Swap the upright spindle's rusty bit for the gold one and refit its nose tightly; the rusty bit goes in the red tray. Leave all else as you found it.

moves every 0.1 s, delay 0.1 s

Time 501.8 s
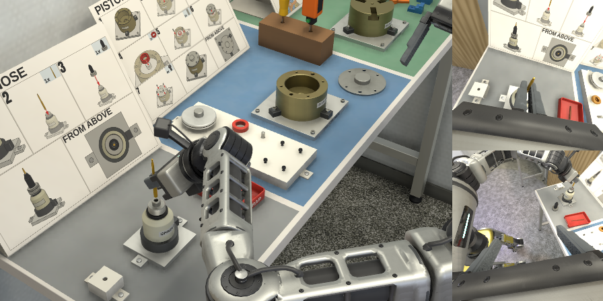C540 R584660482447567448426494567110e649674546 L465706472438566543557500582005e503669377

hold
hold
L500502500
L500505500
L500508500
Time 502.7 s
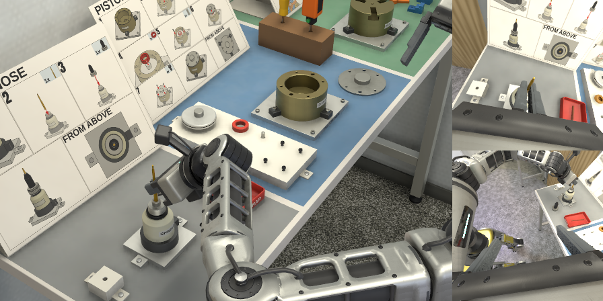C540 R584660483447567448426494567110e649674546 L464711472438566543557500582005e503671377

L500507500
L500505500
hold
hold
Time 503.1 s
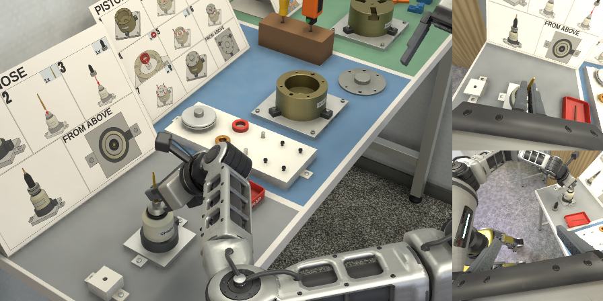C540 R584660482447567448426494567110e649674546 L464713472438566543557500582005e503672377

L500502500500500500521
hold
hold
hold
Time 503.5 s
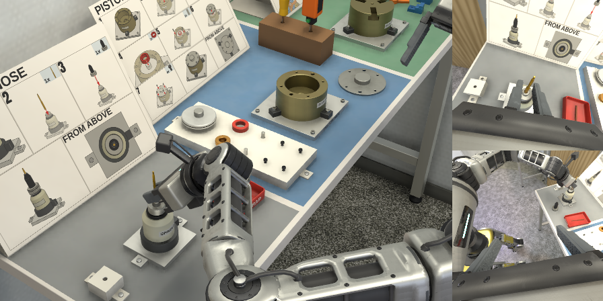C540 R584660482448567448426494567110e649675546 L464714472438566543557500582026e503672377

hold
L502497499
L506493496500500500505
L511488492
L515485490500499499505
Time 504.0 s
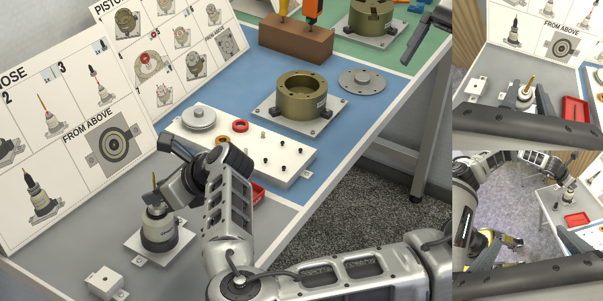C540 R584660483448567448426494567110e649674546 L466712471438566543557500582031e503671375

L518485490500497495500
L520488492501494489507
L521494494501488481500e498491506
L523499496500482474508e496491515
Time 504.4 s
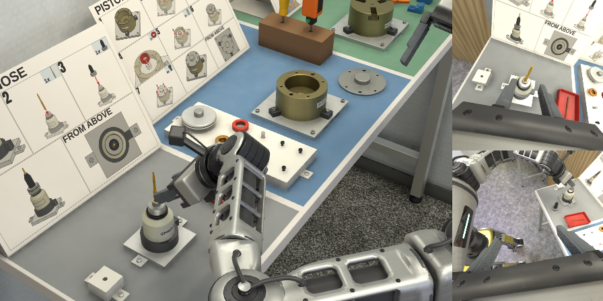C540 R584660482447567448426494567110e649674546 L474706467443572540551493586043e503668374

L526502498499476470500e495493522
L528504498498472469508e495496526
L529506497496467469500e496498528
L529510497495461469505e497501528
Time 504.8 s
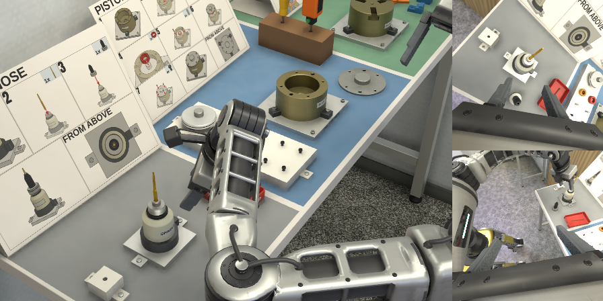C540 R584660482447567448426494567110e649674546 L485707466468592522510481598059e502666384

L526519498495454473500e498504525
L521526498495449479500e500511518
L514529498496452486500e500512513
L508529499497460492500e501513505
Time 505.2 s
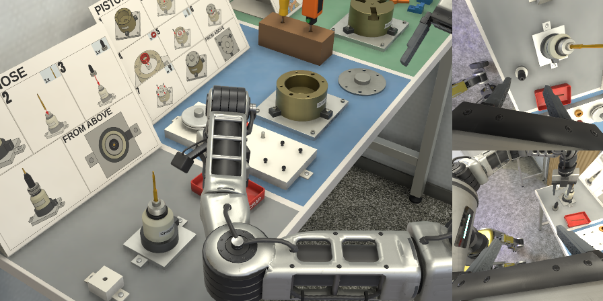C540 R584659483448567448426494567110e649674546 L496715465496600503441495581064e501670392

L503522500499473497500
L501513501500484500503
L500507500500493500500
hold
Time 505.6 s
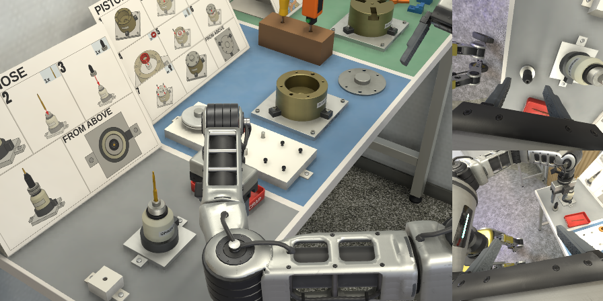C540 R584660482447567448426494567110e649674546 L497724465500600500416500555067e502673393

hold
hold
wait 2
L500505500500498500497
L501511500500496500500
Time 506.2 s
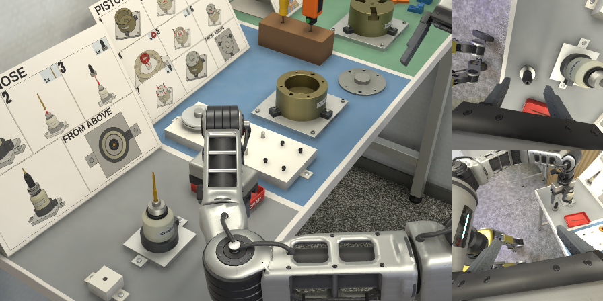C540 R584660482447567448426494567110e649674546 L497724465500600500416500555066e502673393

L501521500500494500496
L500529500500492500492
L500533500500490500500
L500532500500490500500
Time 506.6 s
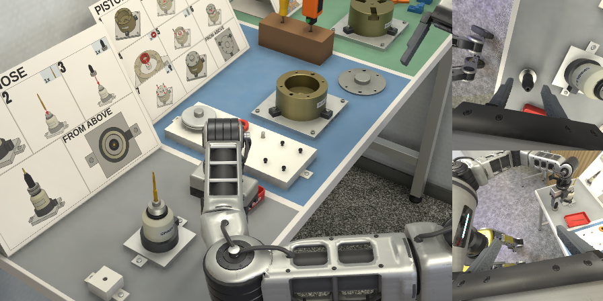C540 R584660482447567448426494567110e649674546 L497734465500600500411500546056e502678393

L500524500500493500500
L499515499500496501500
L500507500500498501500
L500503500500499500500
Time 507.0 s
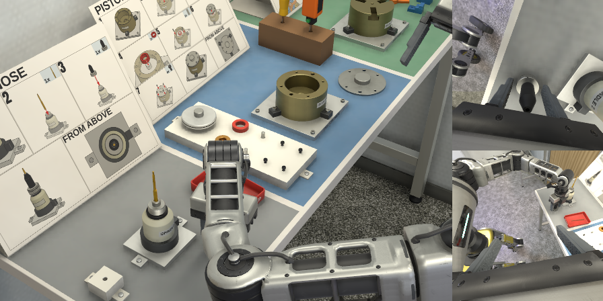C540 R584660482447567448426494567110e649674546 L497743464500600500407500537056e503681393

hold
hold
L500499500500500500474
hold
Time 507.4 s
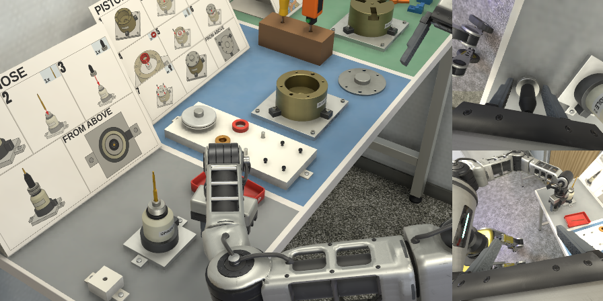C540 R584660482447567448426494567110e649674546 L497743465500600500407500537056e503681393

hold
hold
L500499500
L500492500
L500483500
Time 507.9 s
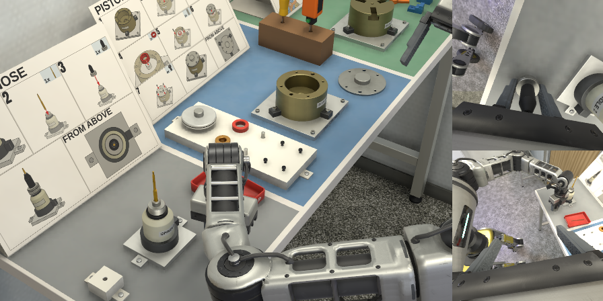C540 R584660482448567448426494567110e649674546 L497743465500600500407500537042e503681393

L500467500
L500454500
L500446500500498500500
L500445500500496500500
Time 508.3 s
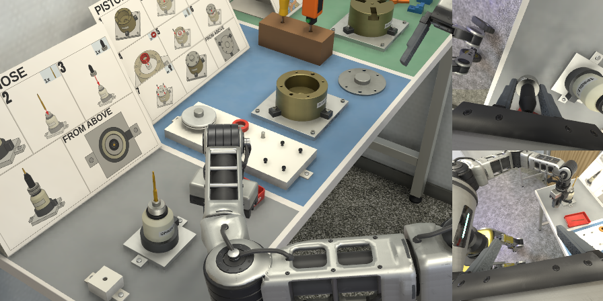C540 R584660482447567448426494567110e649674546 L497728465500600500407500536042e502674393

L499443500500492500500e498474504
L496444501500488500500e500473506
L485450503500485500500e501474510
L473459506500484499500e502474514
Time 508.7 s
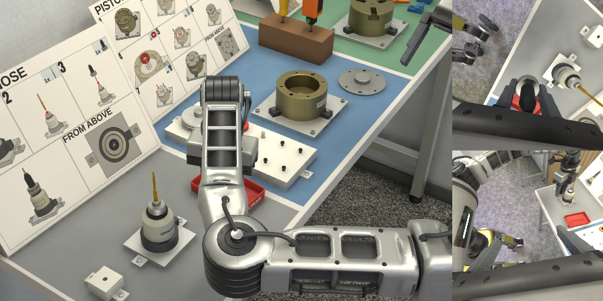C540 R584660482448567448426494567110e649675546 L495704465499600500403499523042e502663395

L462474508500485499500e503478517
L455488509500486500500
L453497509500487501500
L456500509500489501500
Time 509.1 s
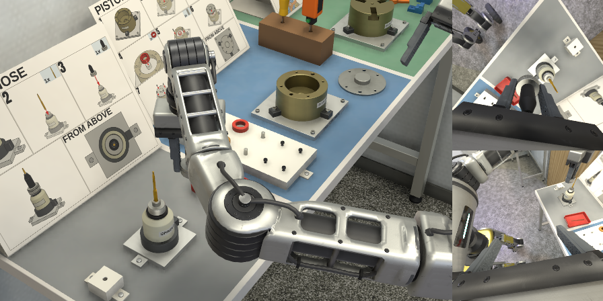C540 R584660482447567448426494567110e649675546 L479694468501600500400501501042e503657404

L467501507500492502500
L479501504500495502500
L489500502
hold
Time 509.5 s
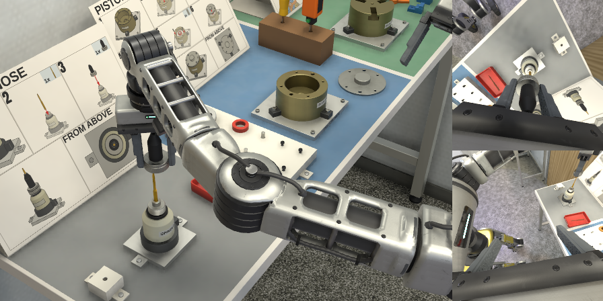C540 R584660483447567448426494567110e649675546 L467694471500600500400500490042e505656412

hold
hold
L500505500500499500500
L500510500
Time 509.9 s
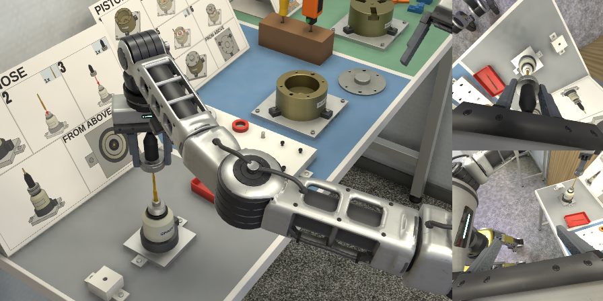C540 R584660482447567448426494567110e649675546 L466695471499600500401499490042e505656412

L500518500500498500500
L500525500
L500531500
L500532500
